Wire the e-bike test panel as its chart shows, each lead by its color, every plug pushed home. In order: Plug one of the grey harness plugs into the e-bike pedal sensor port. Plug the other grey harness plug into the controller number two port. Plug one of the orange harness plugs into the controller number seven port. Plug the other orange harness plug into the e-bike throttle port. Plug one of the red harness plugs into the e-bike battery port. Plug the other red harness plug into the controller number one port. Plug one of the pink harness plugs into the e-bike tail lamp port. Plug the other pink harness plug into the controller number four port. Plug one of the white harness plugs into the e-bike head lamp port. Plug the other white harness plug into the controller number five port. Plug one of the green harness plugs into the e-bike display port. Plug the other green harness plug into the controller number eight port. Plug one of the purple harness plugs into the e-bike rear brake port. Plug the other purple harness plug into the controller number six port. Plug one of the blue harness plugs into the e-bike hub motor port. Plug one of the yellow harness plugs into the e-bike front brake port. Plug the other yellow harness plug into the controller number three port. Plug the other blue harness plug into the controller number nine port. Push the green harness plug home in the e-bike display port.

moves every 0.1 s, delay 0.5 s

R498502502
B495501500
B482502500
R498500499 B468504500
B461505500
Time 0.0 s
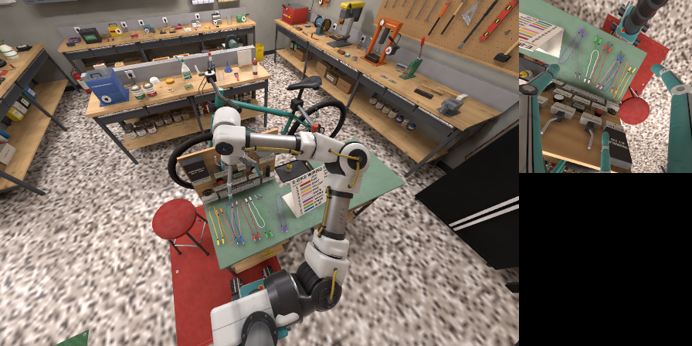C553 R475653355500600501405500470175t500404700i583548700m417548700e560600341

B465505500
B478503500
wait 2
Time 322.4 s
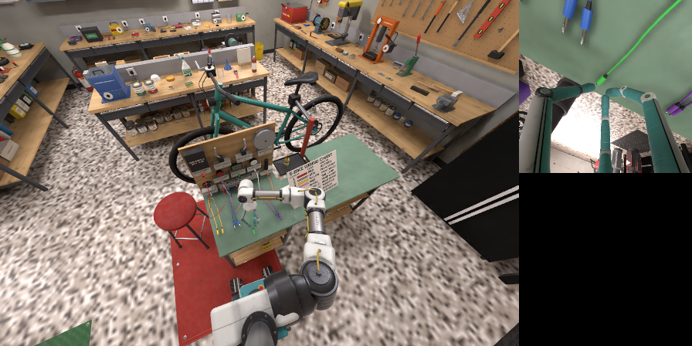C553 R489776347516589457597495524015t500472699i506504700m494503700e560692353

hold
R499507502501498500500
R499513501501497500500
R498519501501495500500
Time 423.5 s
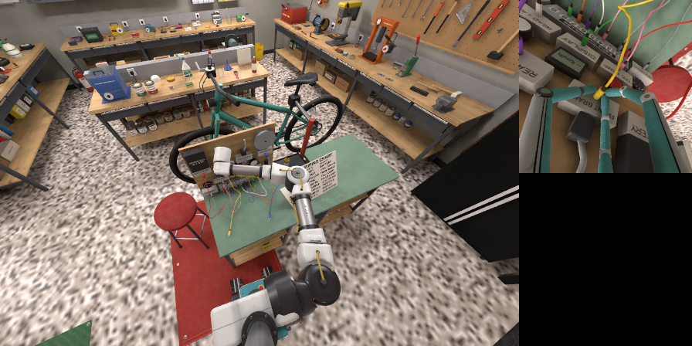C553 R438720421479589540411500454012t500476697i506503700m494503700e536659363

R519496453485531509500t500497502m499500500
R519503450479542512500t500497502
R519508450476550513500
R518512450475554512500e523505498
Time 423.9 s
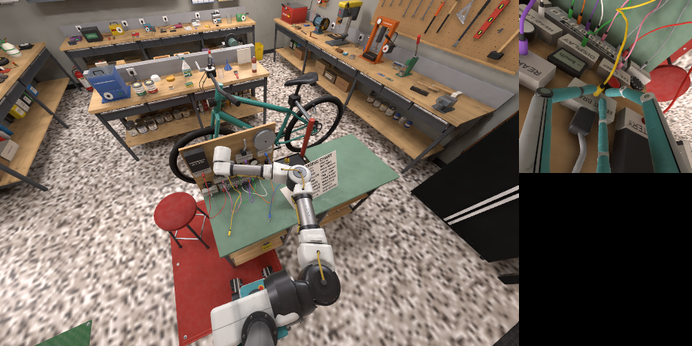C553 R440715415479589540411500455019t500476697i506503699m484502702e541656362

R516516451475556509500
R513521453476557506500
R510526454476557504500
R508531456477558502500e511513498
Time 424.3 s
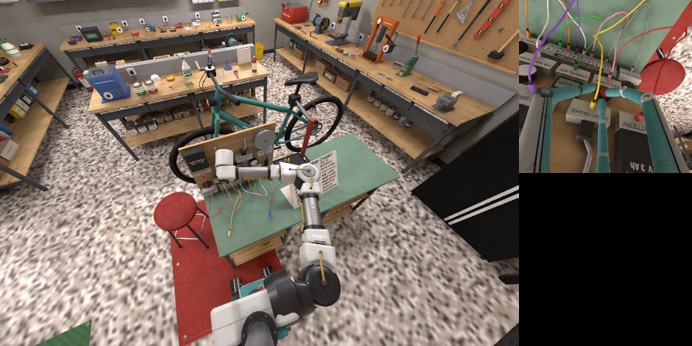C553 R447713399482593531402484491022t500472700i506503699m483502702e548657362

R507535458478558499500
R505539459479558497500
R503542461480558494500
R501543463481559492500
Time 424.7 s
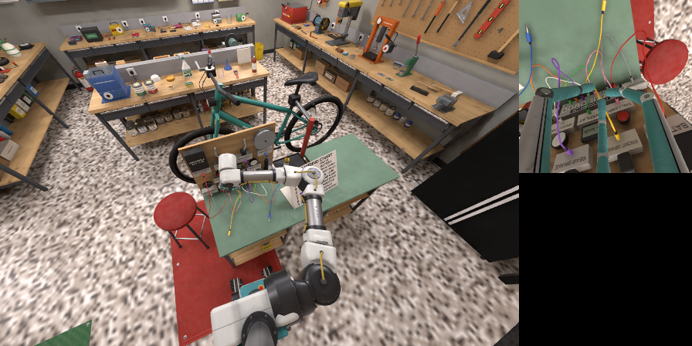C553 R453718381486598515420480557022t500471700i506503699m483502702e551661362

R498545467482558489500
R496548471482558487500e498523496
R493551476483557484500e493523496
R490553481484557482500
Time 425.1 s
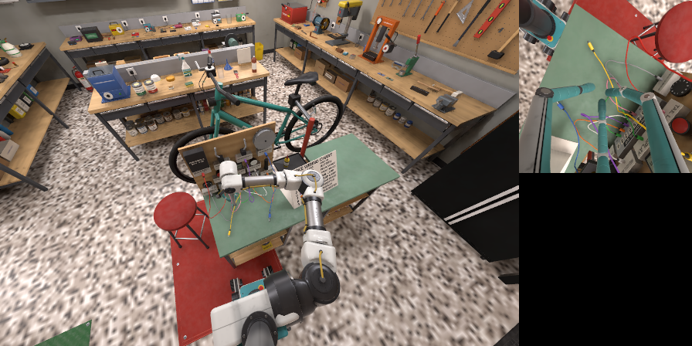C553 R456730364491600497476501597022t500471700i506503699m483502702e552668361

R487556486485556479500
R485558490486556477500
R486551494488547479500
R489537496492533484500
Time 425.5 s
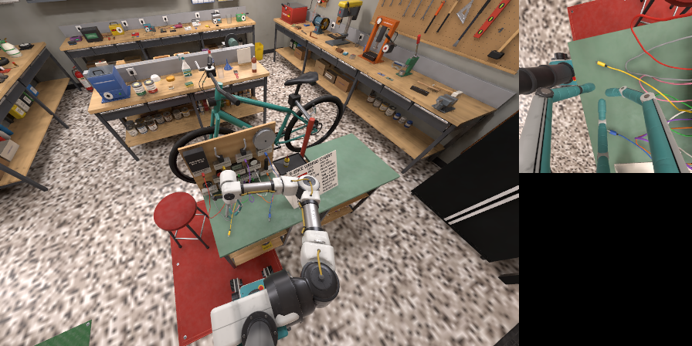C553 R457747351496597478551521583022t500471700i506503699m483502702e548678360

R489522494495518490500e490483505
R492515495497511494500e482439516
R496513501498510494500e479422517
R499514506499511494500e483437511
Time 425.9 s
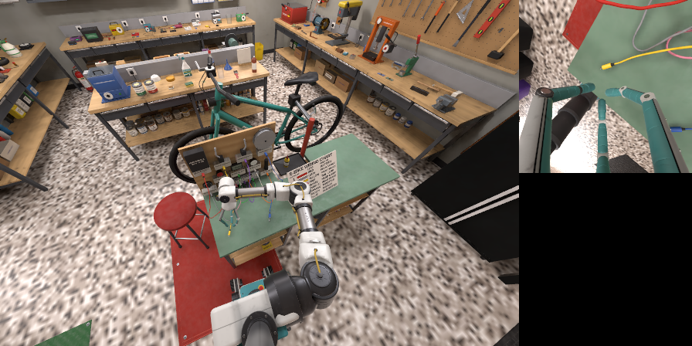C553 R453763345501593463592514538022t500471700i506503699m483502702e539688357

R499514505498511494500e487458504
R497513503498511495500e486466502
R495513502498511494500e478465499
R495516501498512492500e474469497
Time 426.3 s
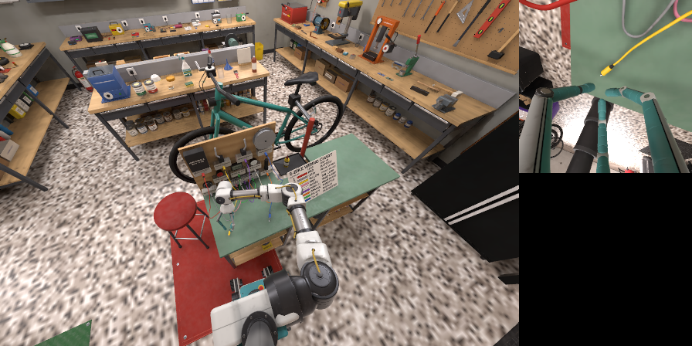C553 R450771342503590456599504514022t500471700i506503699m483502702e530676360

R495512502498510493500e480475497
Re492482499
R497504503
hold
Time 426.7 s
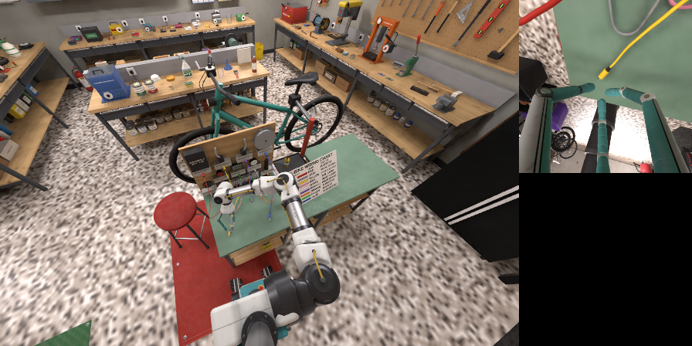C553 R451774343503589454600497501022t500471700i506503699m483502702e522665360

hold
hold
hold
hold
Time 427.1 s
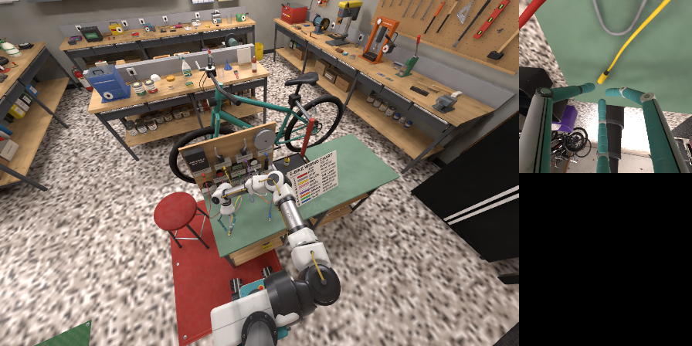C553 R450778342504587451599490491022t500471700i506503699m483502702e516663359

R497502502
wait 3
R498510503500497500500
R498518503500495500500
R498524503500494500500
R497524502
R497521502501497500500
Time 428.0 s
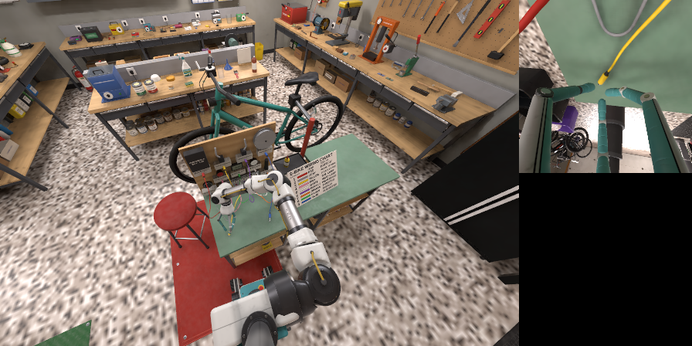C553 R450778342504587452599490491022t500471700i506503699m483502702e515663359

R498518502
R498512502e500491501
Re502488502
R498505502t500499500
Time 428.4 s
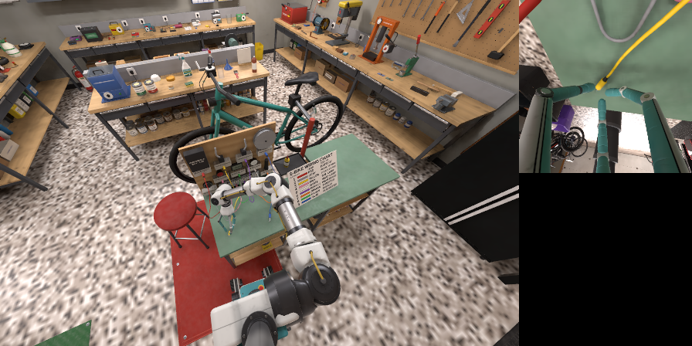C553 R450784343507587452599490496022t500471700i506503699m483502702e513668358

Rt500498500
Rt500497500
Rt500496501
Rt500503501i496498500m513501498
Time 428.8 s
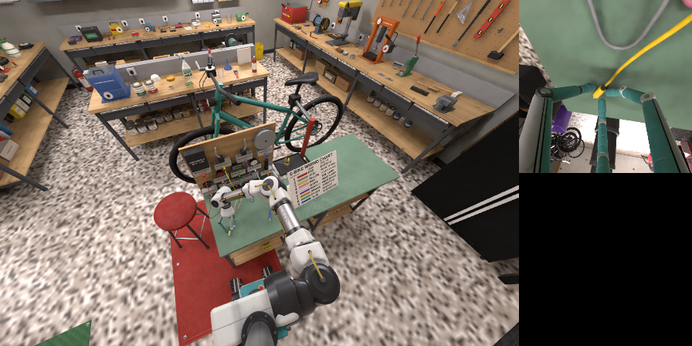C553 R450788343507588452600491498022t500472699i506503699m483502702e511670357

hold
Rt500504500m510499498
R499506502t500505500m506498499
R499507502t500505500
R499507502t500504500
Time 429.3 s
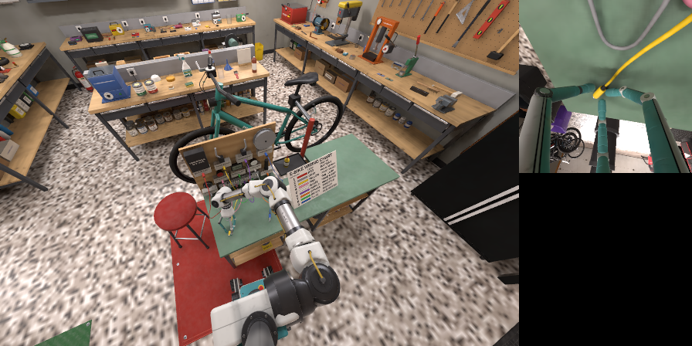C553 R450788343507588452600491498021t500472699i505503699m483502701e511671357

R499508502t500504500
Rt500501500
Rt500507498i489494495m512494495
Rt500514496i480489490m521489490
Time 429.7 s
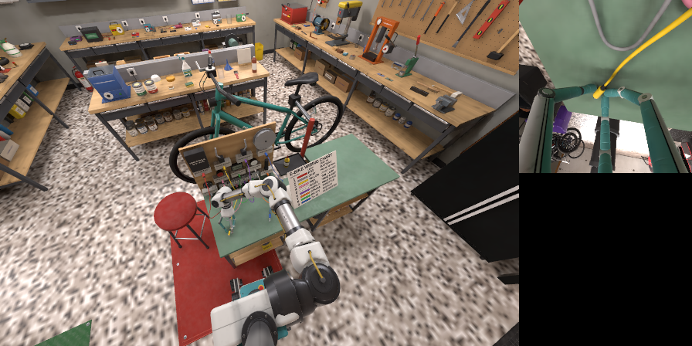C553 R450788343506588453600491497010t500476699i504501700m494503700e511671357

Rt500518494i475486486m527486486
hold
hold
hold
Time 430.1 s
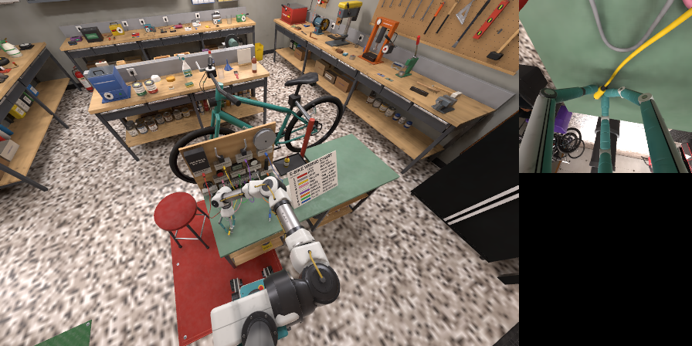C553 R450789344506588452600492497007t500479698i503501699m495501700e511671357

R500504501
R500503501
R500502502
R499501502
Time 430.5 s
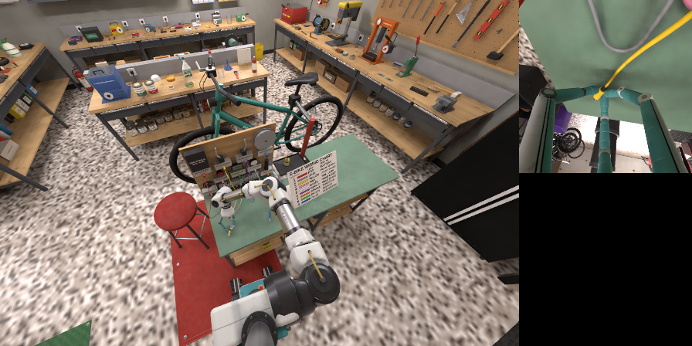C553 R450789344506588453600491497005t500480697i503501699m495500700e511671357

R498500502
R498498501t500513497i479489490m522489489
R501492502t500510498i482491492m519492491
R506486503
R520481507500499500500
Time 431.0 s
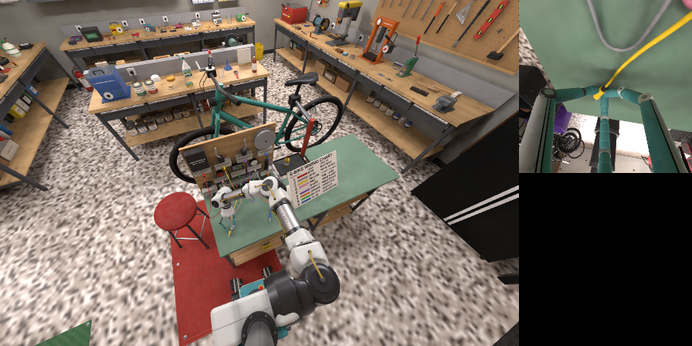C553 R450789343507588453600491497005t500481697i503501699m495500700e512671357

R536481512
R554483516499498501500
R565486520499498501500e561465511
R568490522499498501500
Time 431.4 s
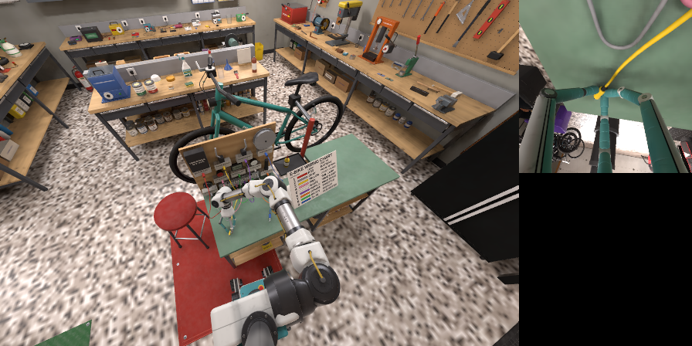C553 R452786343507588453600490497005t500480698i503501699m495501700e513668358

R564494523499498500500
R557498524
R550501524
R546505525e540489497
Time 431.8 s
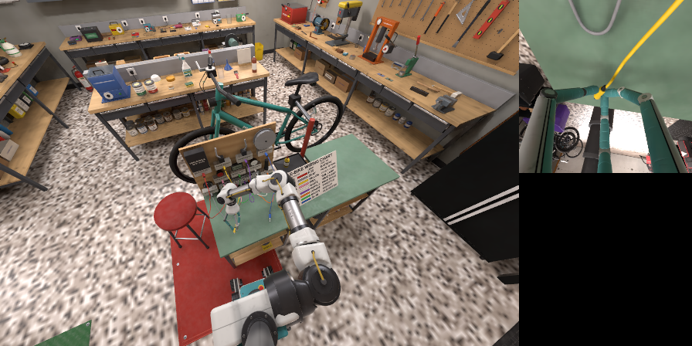C553 R468779347507588453600492499005t500480698i503501699m495501700e528660362

R543506526e537490496
R543507528e534492496
R542508529
R542509528e540501494
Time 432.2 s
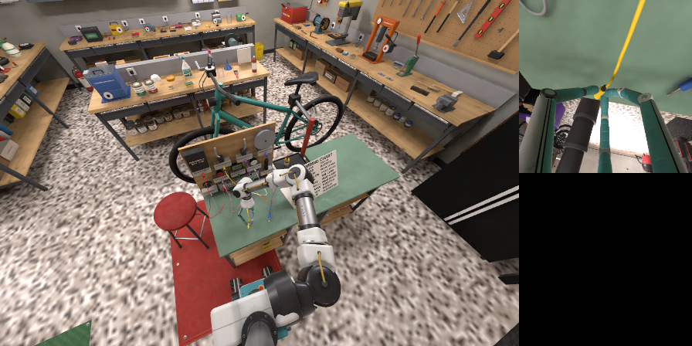C553 R486777354507588452600492501005t500480698i503501699m495501700e543656362

R540509527e541504492
R532509522501501499500
R523510517
R512512510
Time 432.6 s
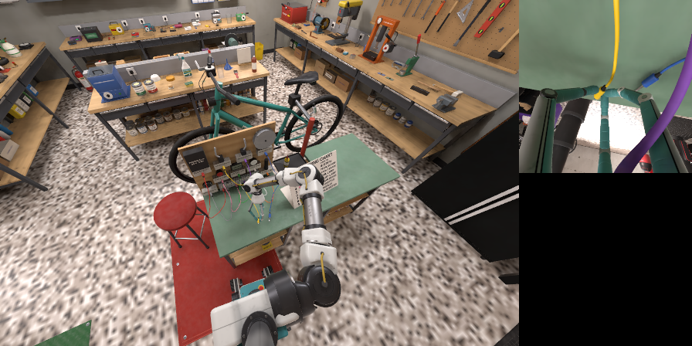C553 R501778362507588452600492501005t500480698i503501699m495501700e552656361

R505512506
hold
R499505503
hold
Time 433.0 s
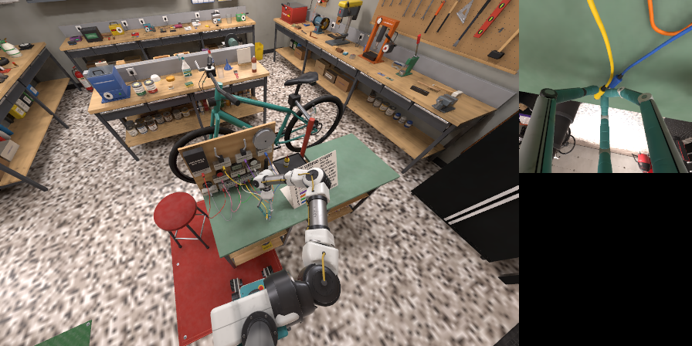C553 R515782370507588453600492500005t500480698i503501699m495501700e559662360

R499502502500500500500
hold
hold
R500502502t500507499i486493494m514494494
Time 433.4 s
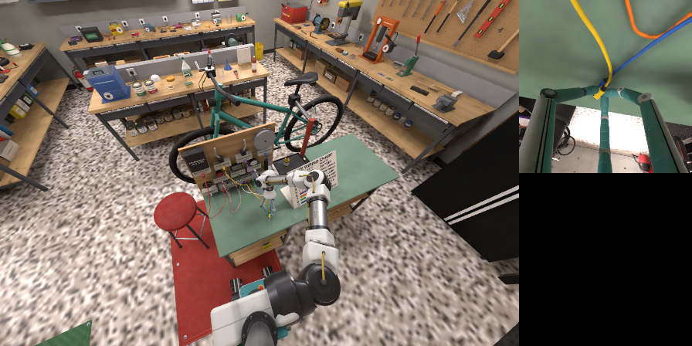C553 R516784371507588453600492500005t500480698i503501699m495501700e559664360

R500503503t500505499i489495495m511495495e518494496
R500504503t500503499i491496496m509497496e521499495
R500504503t500502499i493497497m508498497e521500495
R500505502t500502500i493498498m507498498
R499505502
hold
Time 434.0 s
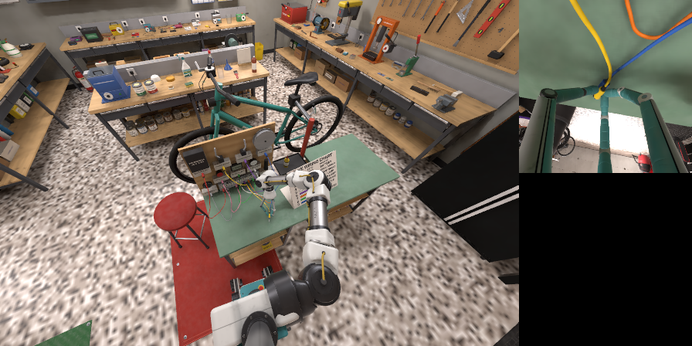C553 R516784371507588453600492500006t500480699i503500699m495501700e559664360

Rt500502499i494498498m507498497
hold
Ri495498498m506498498
Rt500501500
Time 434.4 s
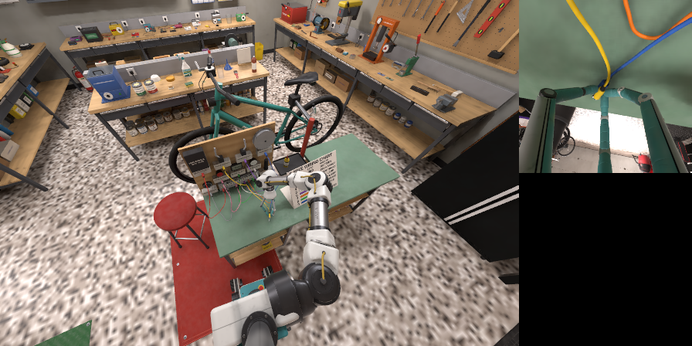C553 R517784372507588453600492500008t500478699i503501700m495501700e561666359

hold
hold
hold
hold
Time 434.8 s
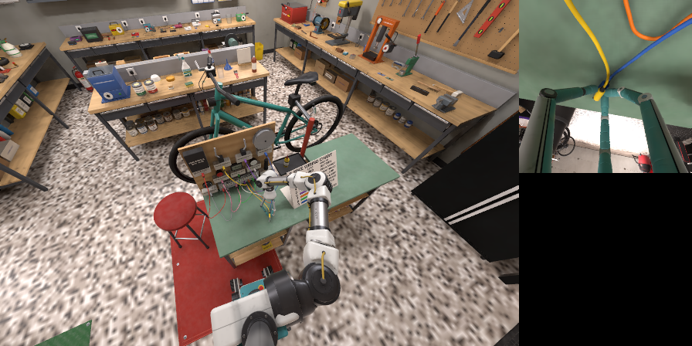C553 R517785371507588453600492500008t500478699i504501700m495502700e561666359

hold
hold
hold
hold
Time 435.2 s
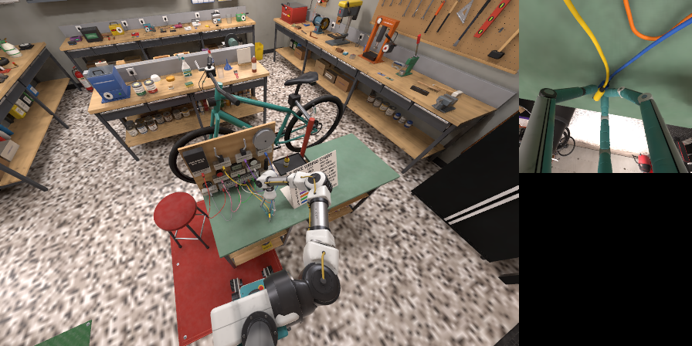C553 R517785371507588453600492500008t500478699i504501700m494502700e561666359

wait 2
R499498502t500503499i493498497m508497497
R499493502500499501500t500508498i488495495m513494495
R497487501501493504500t500512497i482491492m518491492
R496483499503485508500t500512497m519491491
R493475495506473514500i482491492m519490491
R490468492509463519500t500512497
R487461490511454522500e548465483
R485458488512449522500t500513496i479489490m522489490e548466480
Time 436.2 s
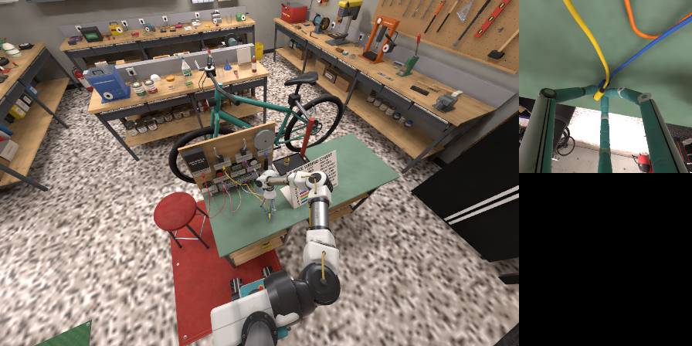C553 R516782371507588454600495504006t500480699i503500699m495501700e562664359

R482458488513446521500t500515495i477488488m524488488e543469480
R480461489513445518500t500517494i475487487m526487486e537473481
R476463489514444516500e530477483
R472466490514444513500e524481486
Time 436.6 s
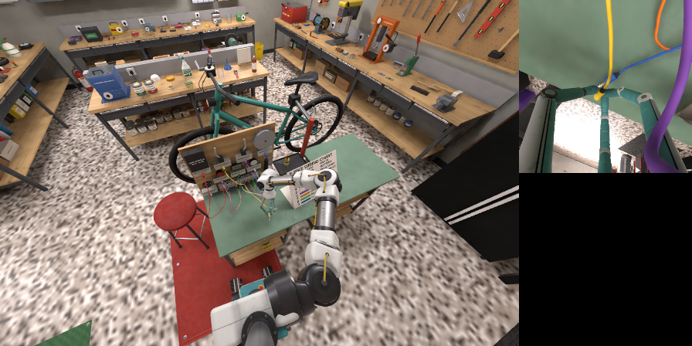C553 R514773369505593464591510540006t500480699i503500699m495501700e572657356

R468469490515443510500e515482490
R465472491516443507500e507482494
R463476493517443505500e500484497
R462481496517443503500e497484499
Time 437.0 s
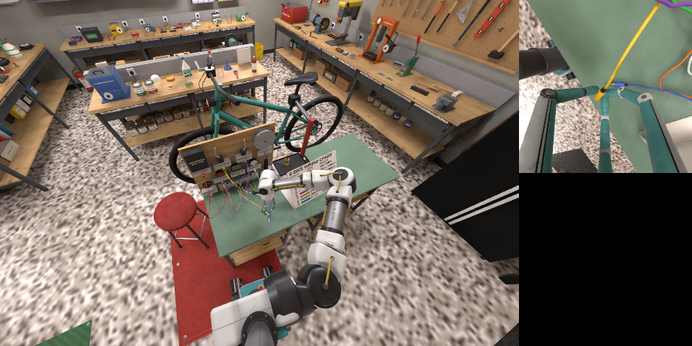C553 R507759366500598482545516588005t500481698i503501699m495501700e580648353

R463488500518443500500
R463495504519443497500
R464502509519444494500e480493506
R464509514520444492500e480503508
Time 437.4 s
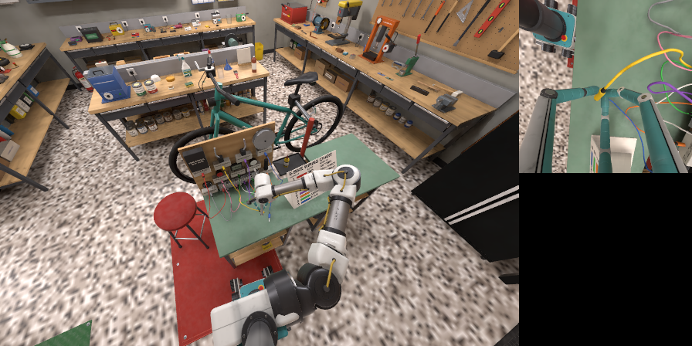C553 R496748364496600500478499598005t500481698i503501699m495501700e579643353

R465515518521445489500e479512509
R466521522521446487500e482526509
R464527528520451486500e475528509
R461532534518457486500e474530509
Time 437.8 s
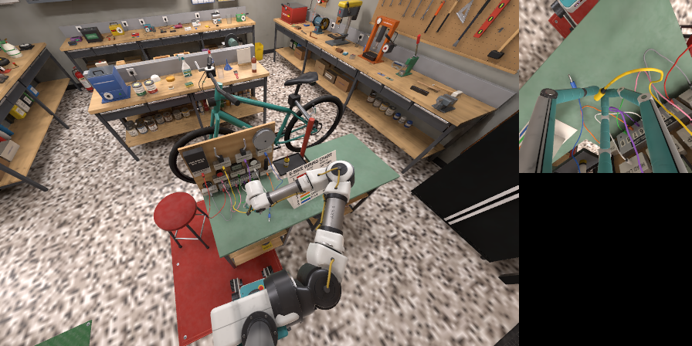C553 R483745366492598518422482560005t500481698i503501699m495501700e571640356

R461535541514469489500e474531508
R462538545510480493500e473530506
R465539548506487495500e472526504
R467539549505490496500e472521502
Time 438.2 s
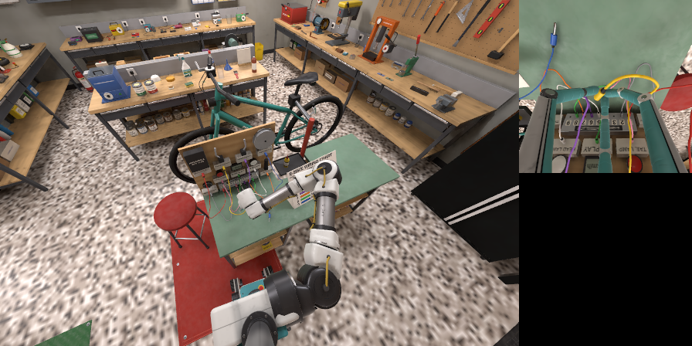C553 R470752375488592537401491491005t500481698i503501699m495501700e561647360

R470536549504493497500
R472531548503495498500e482526499
R476526548
R479522546
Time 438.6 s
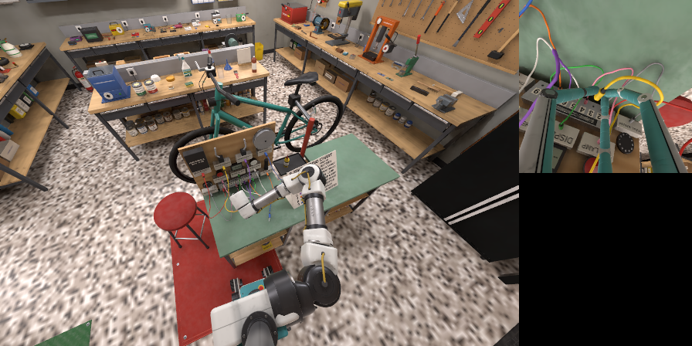C553 R459762388486589544406501467005t500481698i503501699m495501700e548658362

R485522541
R489524531
R492522523
R494515518t500510497i482490491m519490491
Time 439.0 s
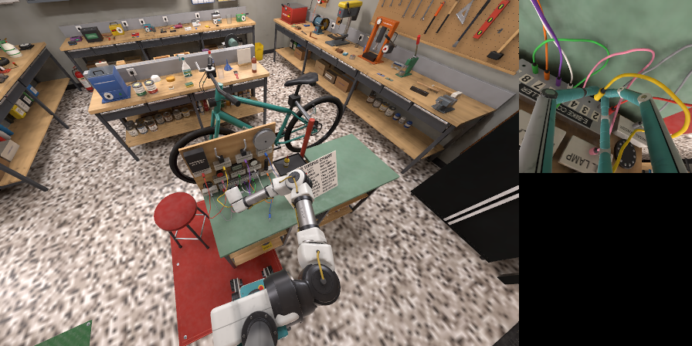C553 R450772404486588546408506460005t500481698i503501699m495501700e538668362

R495509511
hold
hold
hold
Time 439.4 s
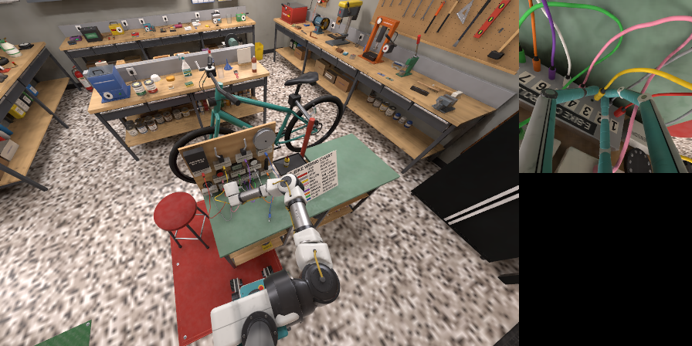C553 R446779416486588546408506460005t500481698i503501699m495501700e531674360

hold
hold
R499503502
hold
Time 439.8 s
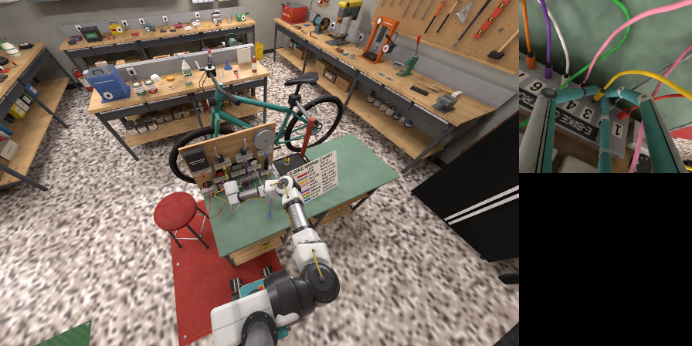C553 R445780418485587546408506460005t500480698i503500699m495501700e529675360

hold
R499503501
R499503502502499500500t500514496i478489489m523488489
R499504503505498501500t500515496i477488489m524488488
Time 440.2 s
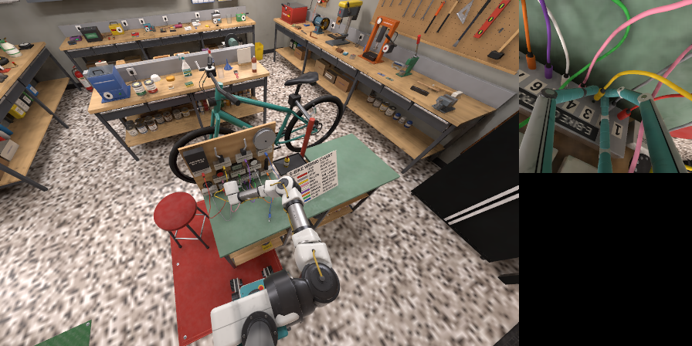C553 R445781418485587546408506460005t500480698i503500699m495501700e529675360

R498504505506498502500
R497504506
R496503508i477488488
R496502509
R496502508
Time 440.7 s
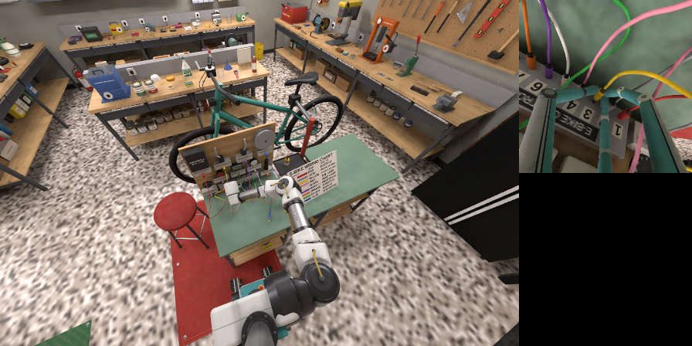C553 R445781419484586549409506459005t500481698i503500699m495501700e530676360

R496502509
R496502508t500516495i475487487m525487487
Rt500518494i472486485m528485485
Rt500521493i469484483m530484483
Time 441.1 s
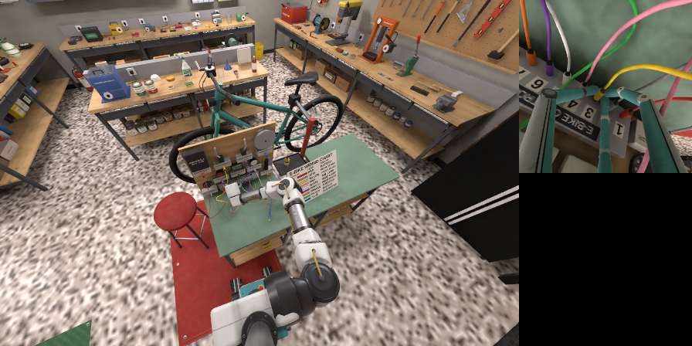C553 R444781420483584551409506459005t500481698i503500699m495501700e530677360

R498502504t500522492i468483482m532483482
R498502503
hold
R498502503
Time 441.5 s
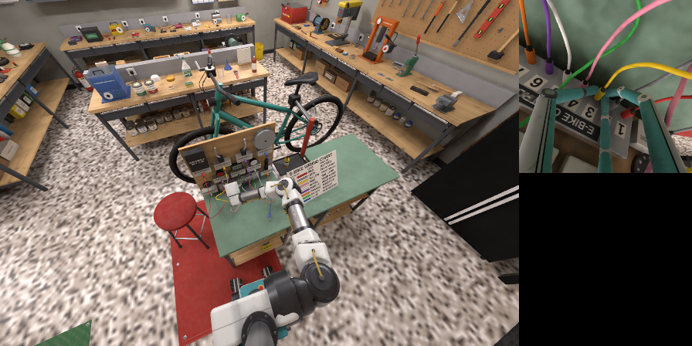C553 R444781422483584551409506459005t500481698i503500700m496501700e529678360

hold
hold
hold
R497501503t500525491i464481478m536480478
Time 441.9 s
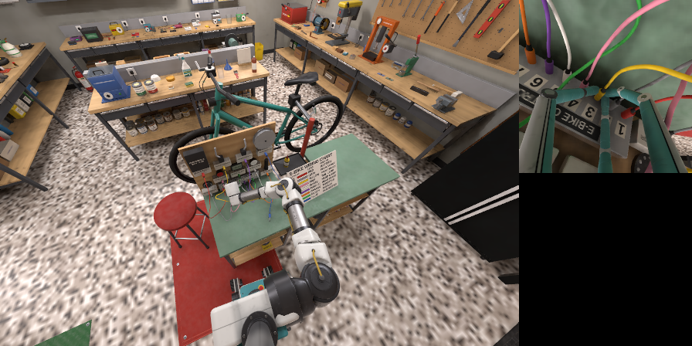C553 R444781421483584551409506459004t500481698i503500699m496501700e529678360

Rt500526490i463480477m537479477
R496501505
R496501507t500526490
R495501509e504490503
R495501511
R494501513
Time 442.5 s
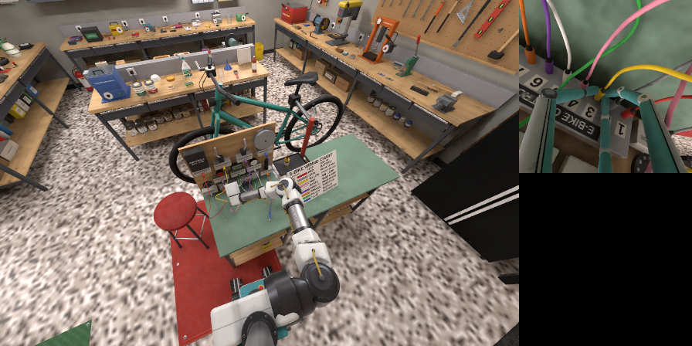C553 R444781421483584551409506459004t500482697i503500699m496501700e529678360

R494500513
hold
R496501509
hold
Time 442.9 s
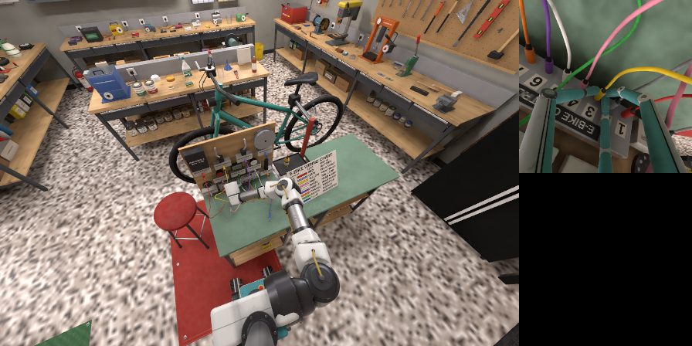C553 R443781422483585551409506459004t500482697i504501700m497502699e528677360

Ri461480476
R496501506
R497501504
R497501503
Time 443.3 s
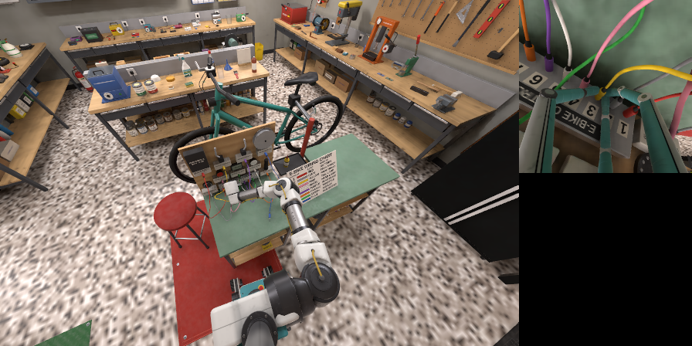C553 R443781424483585551409506459004t500482697i504500700m498502699e526677360

hold
hold
hold
Rt500489500i502503500m497502500
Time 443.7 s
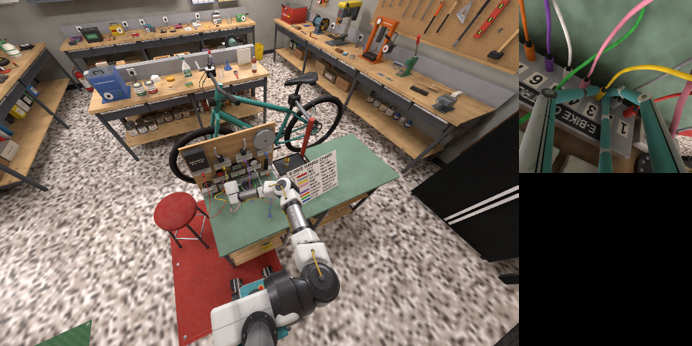C553 R443781423483585551409506459004t500482697i504500700m497501699e527677360

Rt500490500
Rt500489500m498502500
Rt500496501
Rt500502501m497502501
Rt500506501m495502501
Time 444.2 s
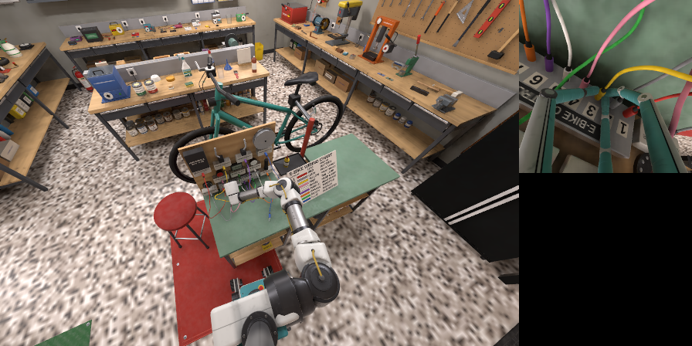C553 R443781423483584551409506459006t500480697i504500700m497501700e527677359

Rt500506500m494502501
Rt500502500m493502502
Rt500499500m493501502
Rt500498500m492501502
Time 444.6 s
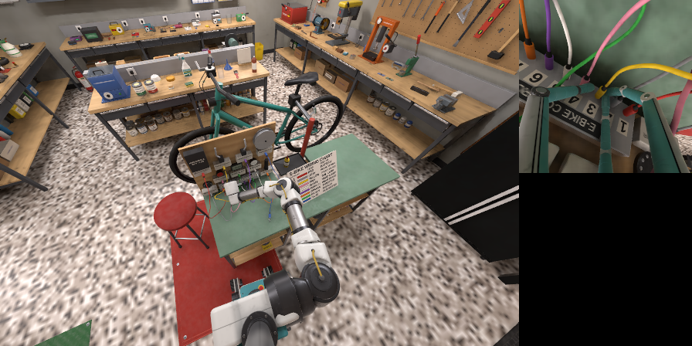C553 R443781423483584551409506459015t500471698i507503700m496503699e527677359

Rm493500502
Rm493499501
hold
Rm494499501
R499500501m495499501
R501496496
